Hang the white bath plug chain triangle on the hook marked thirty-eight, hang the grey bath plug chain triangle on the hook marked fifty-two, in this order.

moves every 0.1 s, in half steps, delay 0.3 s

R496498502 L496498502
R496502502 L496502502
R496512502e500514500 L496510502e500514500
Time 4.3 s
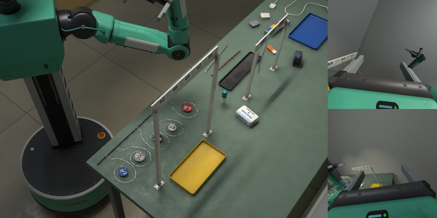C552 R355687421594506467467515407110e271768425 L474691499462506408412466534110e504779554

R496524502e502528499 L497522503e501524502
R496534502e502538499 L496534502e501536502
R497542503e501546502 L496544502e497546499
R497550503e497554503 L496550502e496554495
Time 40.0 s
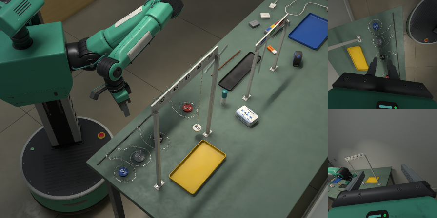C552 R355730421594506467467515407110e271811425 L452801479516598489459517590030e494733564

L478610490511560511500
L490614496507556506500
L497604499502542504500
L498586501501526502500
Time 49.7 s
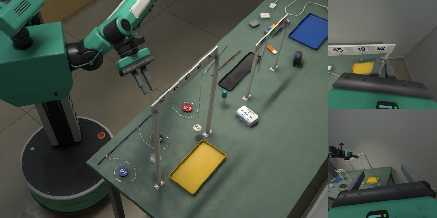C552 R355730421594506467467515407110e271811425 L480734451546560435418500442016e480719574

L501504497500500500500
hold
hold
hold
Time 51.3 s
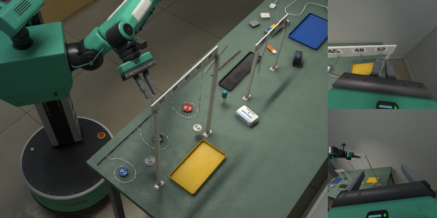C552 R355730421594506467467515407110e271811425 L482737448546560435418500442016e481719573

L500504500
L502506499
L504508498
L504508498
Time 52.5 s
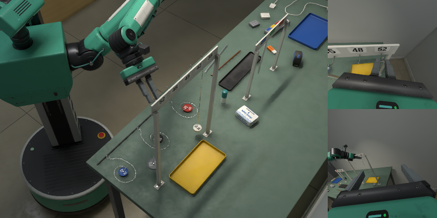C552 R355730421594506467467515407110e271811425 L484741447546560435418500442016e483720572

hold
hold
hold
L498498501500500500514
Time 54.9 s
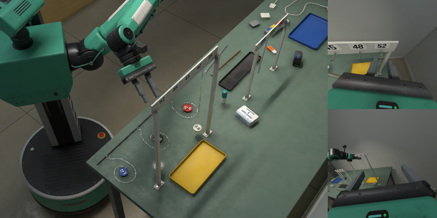C552 R355730421594506467467515407110e271811425 L480740449546560435418500442030e482721573

L451488543500500500532
L463490531
L476492519
L487496510
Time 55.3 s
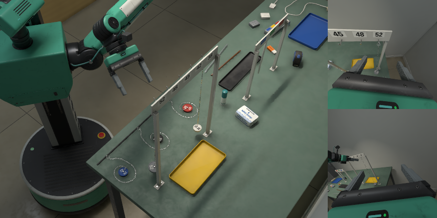C552 R355730421594506467467515407110e271811425 L469737459546560435418500442096e479720580

hold
hold
hold
hold
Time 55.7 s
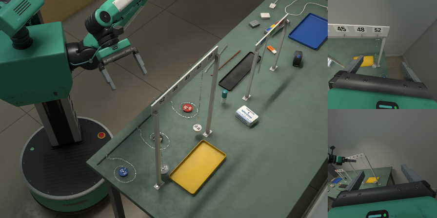C552 R355730421594506467467515407110e271811425 L463736464546560435418500442110e477719583

hold
hold
hold
hold
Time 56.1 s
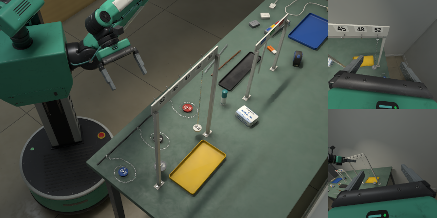C552 R355730421594506467467515407110e271811425 L463736464546560435418500442110e477719583

hold
hold
hold
hold
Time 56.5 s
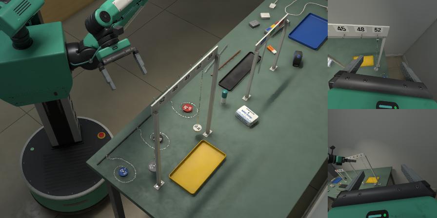C552 R355730421594506467467515407110e271811425 L463736464546560435418500442110e477719583

hold
hold
hold
hold
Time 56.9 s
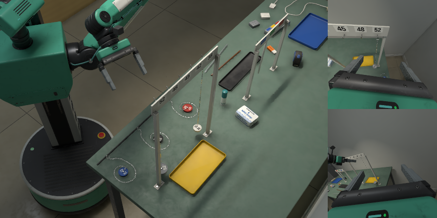C552 R355730421594506467467515407110e271811425 L463736464546560435418500442110e477719583

hold
hold
hold
hold
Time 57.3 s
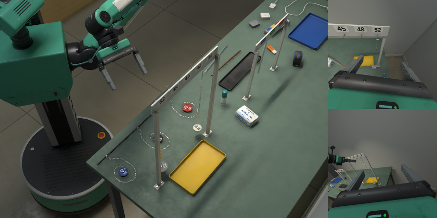C552 R355730421594506467467515407110e271811425 L463736464546560435418500442110e477719583

hold
hold
hold
hold
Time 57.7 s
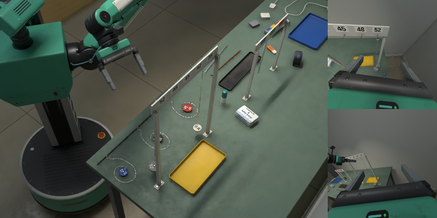C552 R355730421594506467467515407110e271811425 L463736464546560435418500442110e477719583

done
